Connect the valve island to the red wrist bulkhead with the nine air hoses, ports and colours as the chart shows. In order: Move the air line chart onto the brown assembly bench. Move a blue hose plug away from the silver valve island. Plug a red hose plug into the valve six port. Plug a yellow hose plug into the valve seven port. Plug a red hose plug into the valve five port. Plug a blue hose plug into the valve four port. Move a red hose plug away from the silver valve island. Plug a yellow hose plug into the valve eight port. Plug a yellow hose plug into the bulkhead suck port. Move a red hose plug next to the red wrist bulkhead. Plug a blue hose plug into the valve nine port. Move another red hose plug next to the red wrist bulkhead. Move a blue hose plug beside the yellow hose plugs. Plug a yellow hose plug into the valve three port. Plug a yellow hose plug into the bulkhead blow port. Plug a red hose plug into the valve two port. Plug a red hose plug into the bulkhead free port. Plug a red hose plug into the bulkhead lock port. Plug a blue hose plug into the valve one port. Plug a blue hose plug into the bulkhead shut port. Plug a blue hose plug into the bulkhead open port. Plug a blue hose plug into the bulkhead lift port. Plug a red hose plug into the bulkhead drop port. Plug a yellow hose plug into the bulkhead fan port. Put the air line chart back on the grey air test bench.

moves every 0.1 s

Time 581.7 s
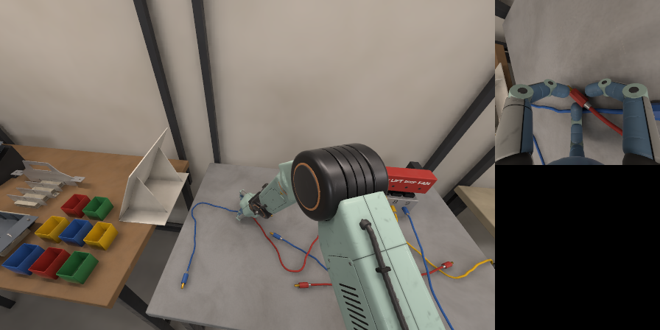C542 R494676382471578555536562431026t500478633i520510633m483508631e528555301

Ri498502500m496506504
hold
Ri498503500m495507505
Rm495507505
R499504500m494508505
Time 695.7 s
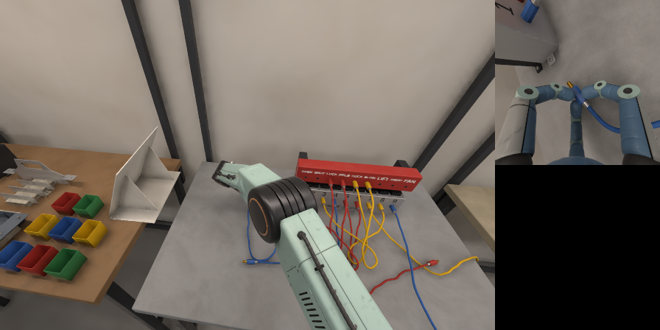C542 R517670385561578518426563478013t500487630i514507632m486505632e512579306

R495489499501498500500i494498497m506499497
R491476498501496500500t500504498i490496494m510497494
R489461495501494499500t500506496i488495491m512496492
R491451492500491498500
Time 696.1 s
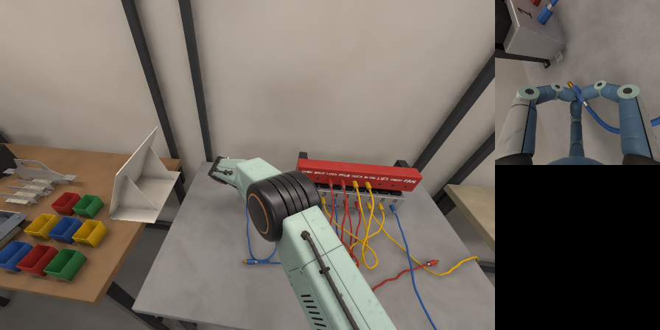C542 R514660384560577522427564474012t500489629i514507632m486505632e511571303

R497445489497487496500t500503498
R504446486495484494500t500501500
R510449483492481492500
R515452480490479490500t500501501m512497492
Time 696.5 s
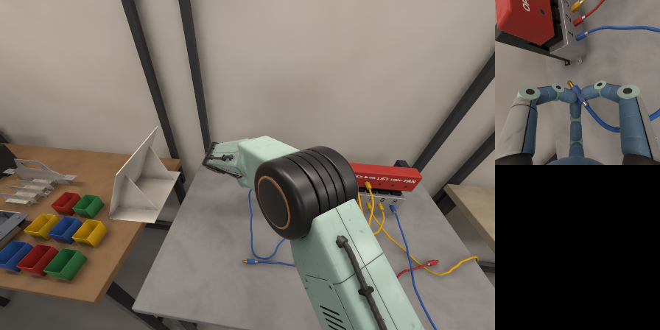C542 R515637378559574532442567453011t500490628i514507632m486505631e515550292

R521455477490478488500
R526457476491478487500m513498492
R531460478493479488500t500500501
R536465480494480489500m513499492
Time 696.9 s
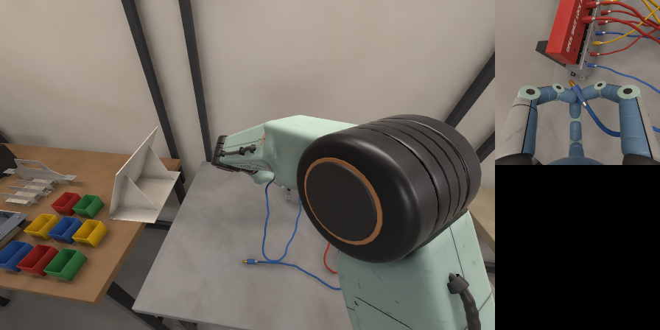C542 R524620370560569541470567432011t500490628i514508632m486504631e525531277

R541478482494479488500i489495492m512500493
R544494485494478487500
R545514493496478488500t500499502
R543528502498480490500m512501493
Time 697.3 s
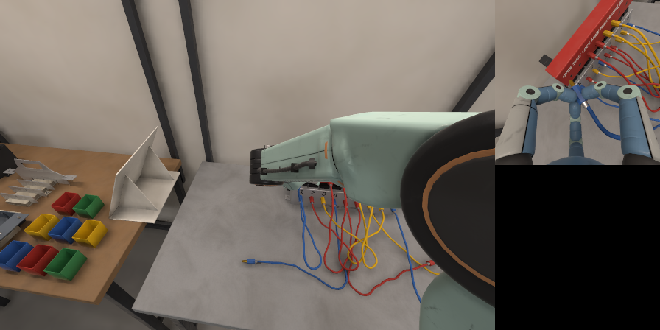C542 R542613363556562555507563422011t500490629i514508632m486504631e537522265

R541528510501484492500i490495492
R537524514504488495500
R526530513502494498500i490495493m512502494
R515538510500498500500
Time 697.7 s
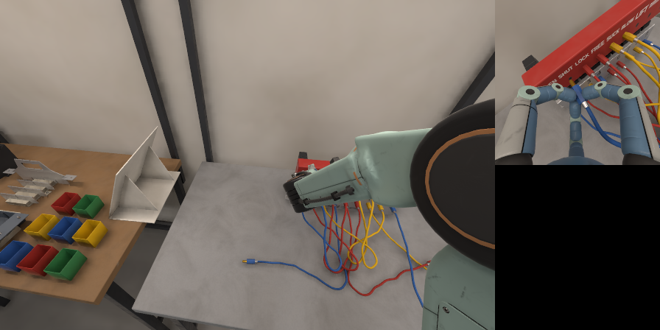C542 R560627368548556568531561427012t500489630i514508632m486504631e541525272

R506532509500500501500i491495493
R502522506500501501500
R501511502m511502494
Rm511502494
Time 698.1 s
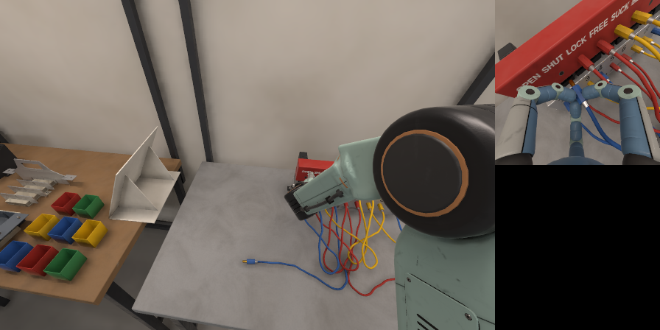C542 R562637370548557567530561427012t500489630i514508632m486505631e541530280

R500500500t500499500
hold
hold
Rt500501501i489495492m512502494
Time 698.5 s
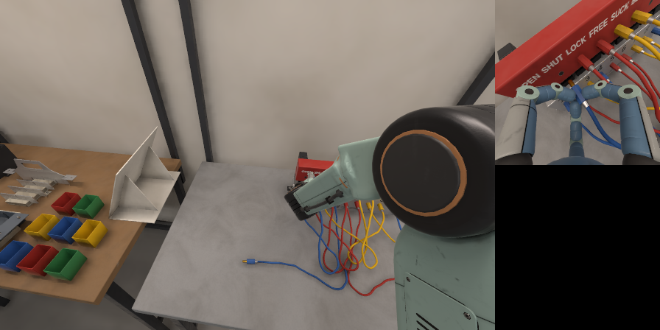C542 R562637370548557567530562427012t500488630i515507632m486505631e541530280

Rt500502500i488494491m513502493
R499498504t500502499i487494490
R498494510i488494492
R498493510t500501499i489494492
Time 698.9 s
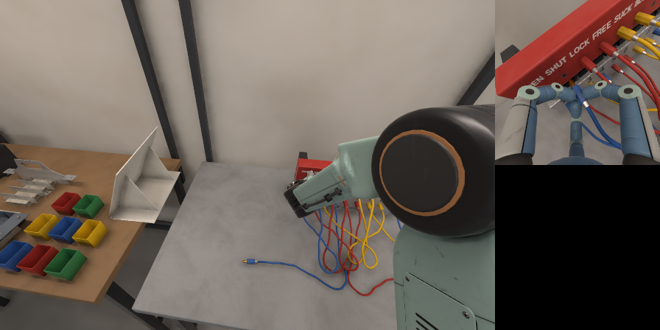C542 R561636372548557567530562427012t500489630i515508632m486505631e541530280

Rm512502493
R500499501i489495492
Rt500500501
hold
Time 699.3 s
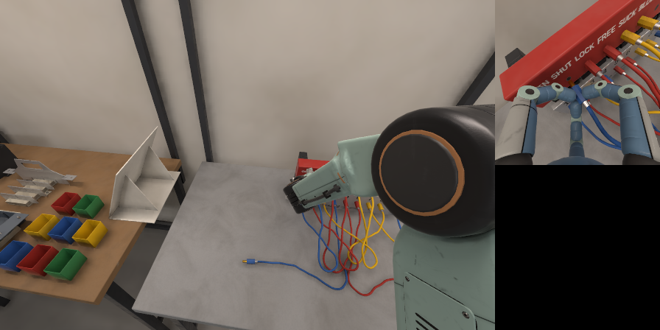C542 R561635374548557567530562427012t500489630i515507632m487505631e541530280

Ri488494491m513502493
hold
Ri489495492m512502493
R501501501m512502494
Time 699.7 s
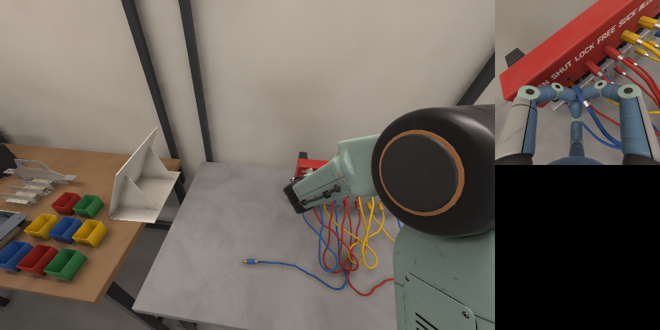C542 R561635374548557567530562427012t500488631i515507632m487505631e541530280

R502503504
R502504505m511501494
R501504504i489496492
R500503503
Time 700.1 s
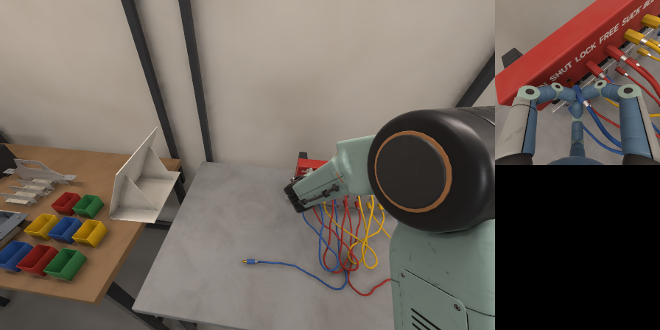C542 R562637375548557567530562427012t500488631i515507632m487507632e541532282

R500502502i489497492
R500501502m510500494
R500500504i488496492
Rm511499493
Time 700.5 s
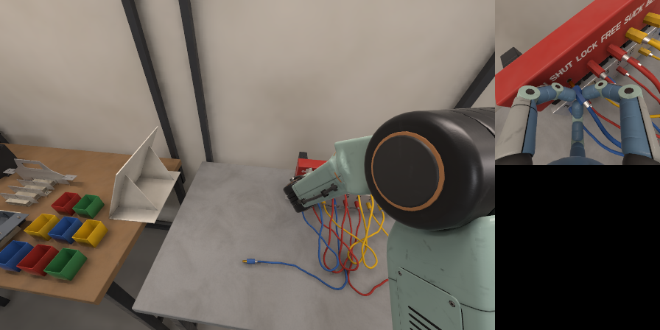C542 R562637376548557567530562427013t500488630i515508632m487508632e541532283

R501500503t500501500i487495492
Rt500501499i487495491m512497493
hold
hold
R500500503t500505497i482492486m517494488
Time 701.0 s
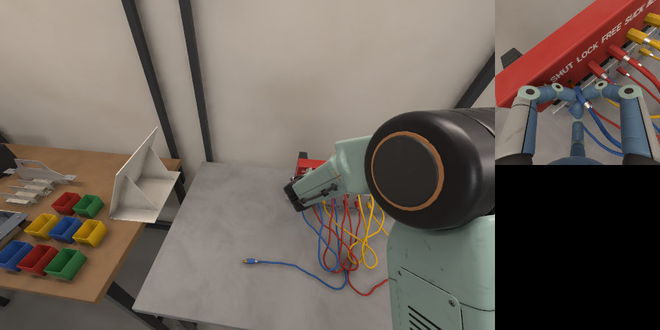C542 R562637376548557567530562427013t500489630i515508632m487508631e541532283

R501500504501499500500t500508495i479490483m520492485
R502498503506496499500i479490482m520491484
R503497502511493498500t500506497
R503497502514491498500t500504498
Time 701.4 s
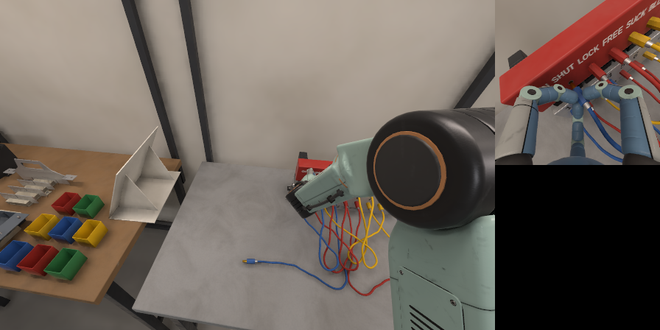C542 R562636377545550574534567434011t500492628i514508631m487508631e542532283

R502497502514490498500t500503499
R501498504510493499500i480491483m520492484
R501501504i480491484
R501500505t500503499
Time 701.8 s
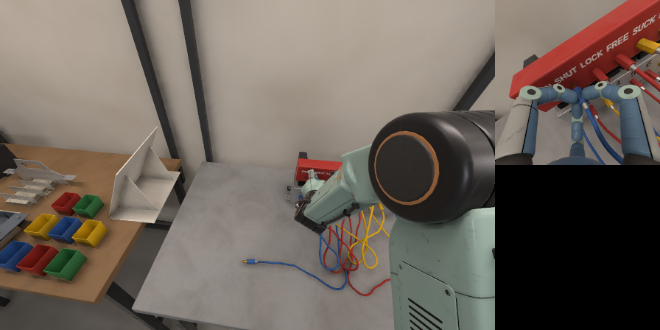C542 R562635377538539584541574447011t500491628i514508631m486507632e544534285

R501499506
Rt500503500
Ri480492484
R500500502t500502500
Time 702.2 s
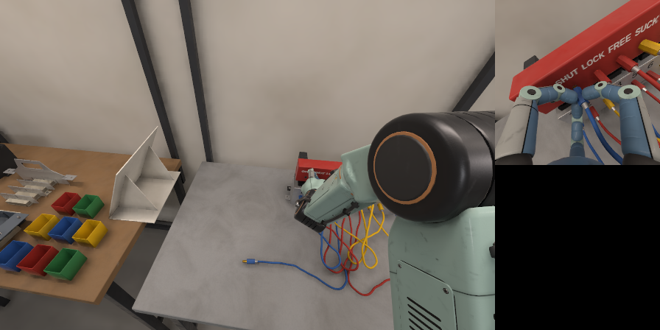C542 R563635378538539584541574447011t500491628i514508631m486507632e544534285

Rm520494485
Ri481492485m519494485
hold
Rt500501500i485494489m515494489
Ri494498497m506498497
Rt500499500i501500500m499500500
